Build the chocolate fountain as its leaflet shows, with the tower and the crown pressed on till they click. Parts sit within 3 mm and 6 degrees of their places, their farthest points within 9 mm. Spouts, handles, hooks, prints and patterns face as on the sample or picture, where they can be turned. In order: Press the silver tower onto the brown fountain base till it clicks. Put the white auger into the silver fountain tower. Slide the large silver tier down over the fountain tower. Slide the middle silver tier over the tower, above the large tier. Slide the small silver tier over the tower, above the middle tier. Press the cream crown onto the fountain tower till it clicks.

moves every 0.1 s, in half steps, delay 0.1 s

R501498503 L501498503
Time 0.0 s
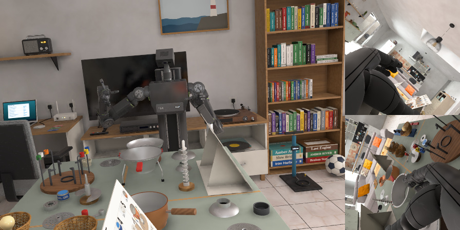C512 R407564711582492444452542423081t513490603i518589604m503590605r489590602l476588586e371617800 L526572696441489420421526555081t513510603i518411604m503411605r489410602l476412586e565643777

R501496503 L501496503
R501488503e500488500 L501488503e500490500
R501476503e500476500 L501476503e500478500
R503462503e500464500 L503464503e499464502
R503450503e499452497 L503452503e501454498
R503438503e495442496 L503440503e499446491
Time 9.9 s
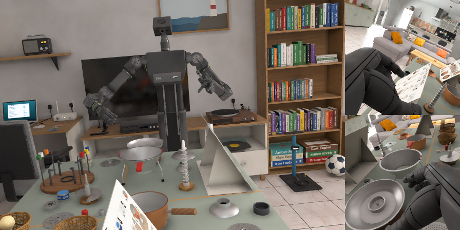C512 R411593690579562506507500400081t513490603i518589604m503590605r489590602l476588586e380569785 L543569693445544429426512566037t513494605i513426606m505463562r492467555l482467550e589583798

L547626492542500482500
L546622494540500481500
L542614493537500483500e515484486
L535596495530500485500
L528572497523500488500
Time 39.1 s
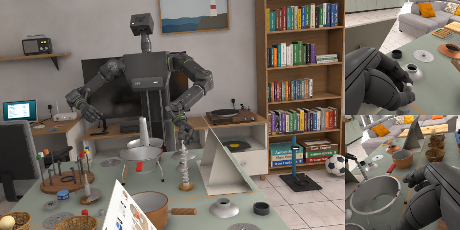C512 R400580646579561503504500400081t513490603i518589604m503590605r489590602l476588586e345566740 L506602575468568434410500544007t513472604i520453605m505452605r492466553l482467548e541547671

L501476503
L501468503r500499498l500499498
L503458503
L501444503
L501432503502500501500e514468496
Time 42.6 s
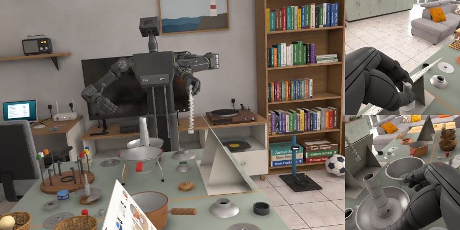C512 R412580693579561506507500400081t513490603i518589604m503590605r489590602l476588586e353567784 L520557626472572437408500540006t513472604i520453605m505453606r492464548l481465543e558525722

L501496504
hold
hold
hold
hold
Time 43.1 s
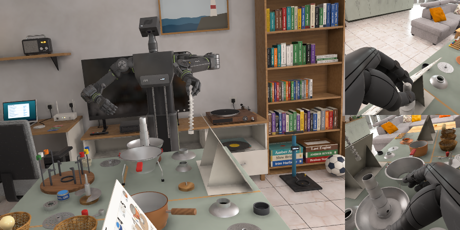C512 R412579693579561506508499400081t513490603i518589604m503590605r489590602l476588586e353567784 L520557626472572436408500540006t513472604i520453605m505453606r492464548l481465543e558525722

hold
hold
hold
L495494509500502500500
L488492511500506500500
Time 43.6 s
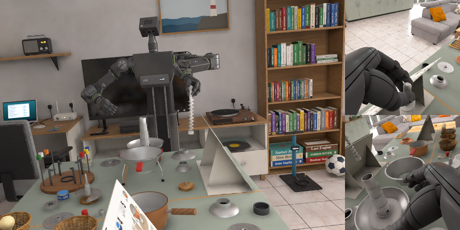C512 R412580693579561506508500400081t513490603i518589604m503590605r489590602l476588586e353567784 L520557626472572437409500540006t513472604i520453605m505453606r492464548l481465543e558525722

L475488519500510500500
L462484528501516498500
L447476542501522498500
L431468551501530498500
L418462560501536498500e507482504
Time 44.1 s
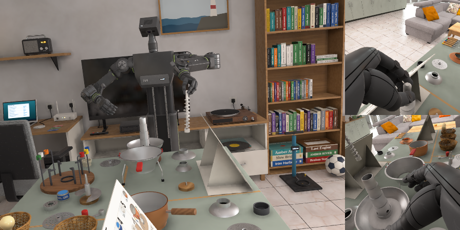C512 R412580692579561506508500400081t513490603i518589604m503590605r489590602l476588586e353567784 L513554630467573440413501549006t513472604i520453605m505453606r492464548l481465543e560524723

Re501498496 L408458565501540496500t499491497i499504499m500506497r499499499e503478503
L400456569499542496500e498478499
L397456572501544496500e494476498
L394454573501544496500
L396454574501544496500
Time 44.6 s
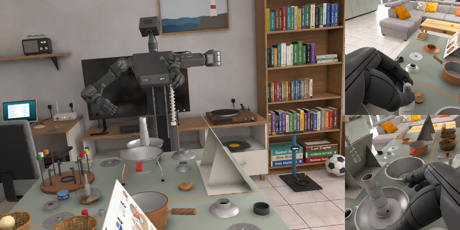C512 R412580692579561506508500400081t513490603i518589604m503590605r489590602l476588586e353567784 L493546644454574451430503571006t513472604i520454605m506453605r491464547l481465543e560519723

L397456572501544496500
L399458570501542496500e475476488
L403464567501540496500e471476486
L406470564501536498500e467478485
L413478560501534498500
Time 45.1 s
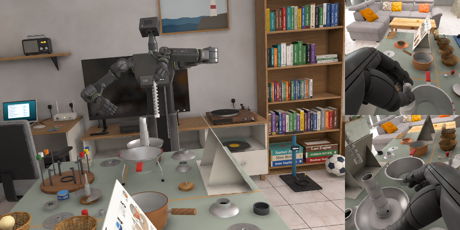C512 R412580692579561506508500400081t513490603i518589604m503590605r489590602l476588586e353567784 L472538658444576467453505588006t513472604i520454605m506453605r491464547l481465543e555515721

L421486554501530498500
L437498547501524498500t501491497m499505497
L450506538501518498500
L463512530500514500500
L474514523500510500500
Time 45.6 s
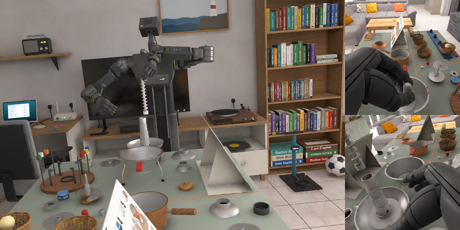C512 R412580692579561506508500400081t513490603i518589604m503590605r489590602l476588586e353567784 L457537668440577477470505595006t513472604i520454605m505453605r491464547l481465543e549514718

L485516514
L493514508
L499510504
hold
hold
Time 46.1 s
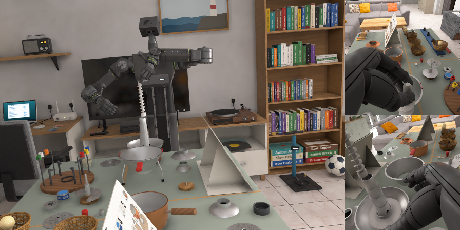C512 R412580692579561506508500400081t513490603i518589604m503590605r489590602l476588586e353567784 L454540670440577480473505596006t513472604i520454605m505453605r491464547l481465543e548516717

hold
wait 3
L503498503
hold
hold
L504500501
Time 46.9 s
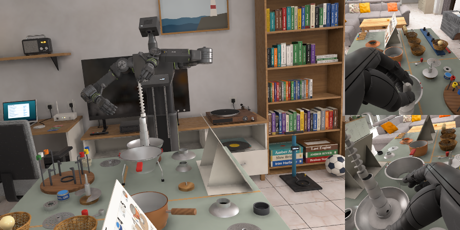C512 R412580692579561506508500400081t513490603i518589604m503590605r489590602l476588586e353567784 L454540670440577480473505596006t513472604i520454605m505453605r491464547l481465543e548516718

L504500501499500502500
L504502501
L503502503499500504500
hold
L502500501497500503500
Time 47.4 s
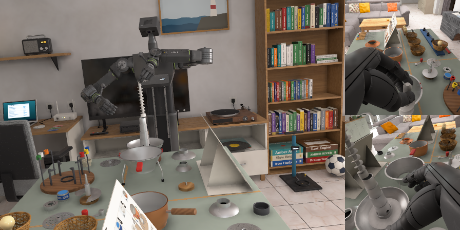C512 R412580692579561506508500400081t513490603i518589604m503590605r489590602l476588586e353567784 L454540670439576479473505596006t513472604i520454605m505453605r491464547l481465543e549517718

L502500501
hold
hold
hold
L501500503
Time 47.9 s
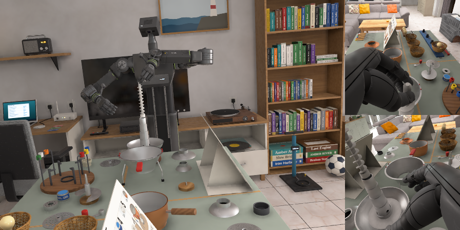C512 R412580692579561506508500400081t513490603i518589604m503590605r489590602l476588586e353567784 L454541670438575478473506596006t513472604i520454605m505453605r491464547l481465543e549517718

hold
L499502502
L501504503
L501506503e498500499
L501508503e500498500
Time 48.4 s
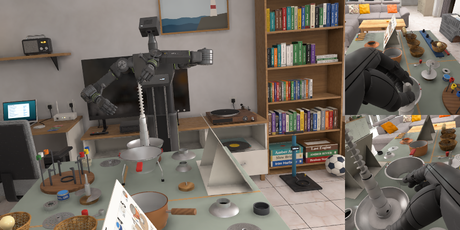C512 R412580692579561506508500400081t513490603i518589604m503590605r489590602l476588586e353567784 L454541670438575478473506596006t513472604i520454605m505453605r491464547l481465543e549518718

Lm500504499
hold
hold
hold
L503510503
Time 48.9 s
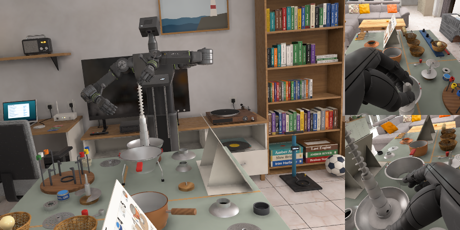C512 R412580692579561506508500400081t513490603i518589604m503590605r489590602l476588586e353567784 L454542670438575478473506596006t513472604i520454605m505453606r491464547l481465543e549517718

L503520503
L503534503
L504544501
L503560503
L503572503
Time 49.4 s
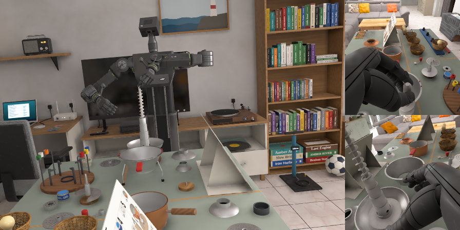C512 R412580692579561506508500400081t513490603i518589604m503590605r489590602l476588586e353567784 L454549670438575478473506596006t513472604i520454605m505453606r491464547l481465543e549522717

L503582503e500540500
L503586503
L503588503
L501588503
L501588503
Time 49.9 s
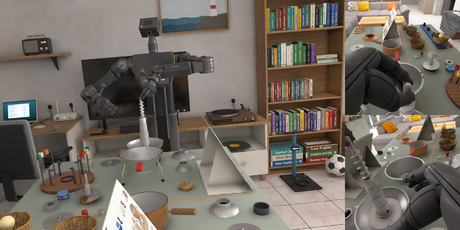C512 R412580692579561506508500400081t513490603i518589604m503590605r489590602l476588586e353567784 L454567670438575478473506596006t513472604i520454605m505453606r491464547l481465543e549531718

L501586503e494544504
L501578503e492542506
L503568503e492536506
L503554503
L503542503501500498500t500493498m500504498
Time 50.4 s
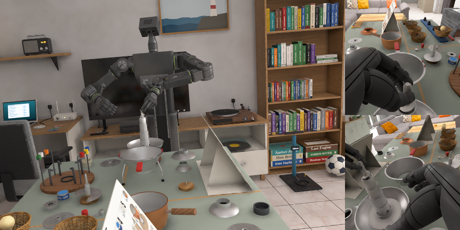C512 R412580692579561506508500400081t513490603i518589604m503590605r489590602l476588586e353566784 L454583670438575478473506596006t513472604i520454605m505453606r491464547l481465543e548540719

L503528503t500498500i500501500m500501500
L501518503t500501500i500499500m500499500
Lt500501500i500498500m500498500
Lt500502500i500498500m500498500
Lt500502500i500497500m500497500
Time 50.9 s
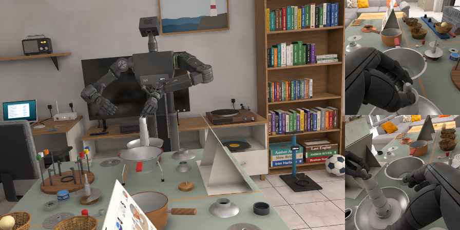C512 R412580692579561506508500400081t513490603i518589604m503590605r489590602l476588586e353566784 L454587670438576479473505596010t513474604i520452605m506451606r491464547l481465543e547542719

Lt500505500i500493500m500493500r500501501l500500501
Lt500509500i500489500m500489499r500500503l501501503
Lt500507500r500501504
Lt500504500r501503504l501502503
Lr500502504l501502503
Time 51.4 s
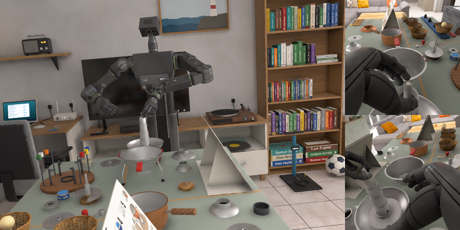C512 R412580692579561506508500400081t513490603i518589604m503590605r489590602l476588586e353566784 L454587670438576479473505596029t513482604i520440605m506440605r491465551l482467546e547542719

Lr500501504
hold
Ll500500501
Lr500500501
L511492506
L524480510l500499501
